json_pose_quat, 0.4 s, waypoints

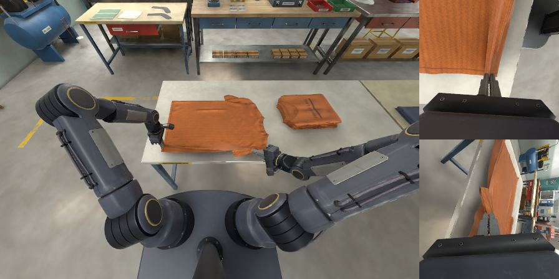R 367 -228 936, 60 55 -58, 50 31 81, 3. L 460 279 852, -11 -1 -99, -99 0 11, 2. Base. Head 0 58. Camera 42 0 1579, 53 0 -85, 0 -100 0
{"right": {"position": [0.367, -0.228, 0.936], "rotation": [0.160, 0.402, 0.793, 0.428], "gripper": 0.003}, "left": {"position": [0.460, 0.279, 0.852], "rotation": [0.041, 0.707, -0.705, -0.035], "gripper": 0.002}, "base": [0.000, 0.000, 0.000], "head": [0.001, 1.011]}

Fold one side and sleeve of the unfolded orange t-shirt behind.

{"right": {"position": [0.424, -0.226, 0.960], "rotation": [0.137, 0.526, 0.726, 0.421], "gripper": 0.000}, "left": {"position": [0.476, 0.279, 0.858], "rotation": [0.059, 0.706, -0.704, -0.054], "gripper": 0.000}, "base": [0.000, 0.000, -0.001], "head": [-0.001, 1.011]}
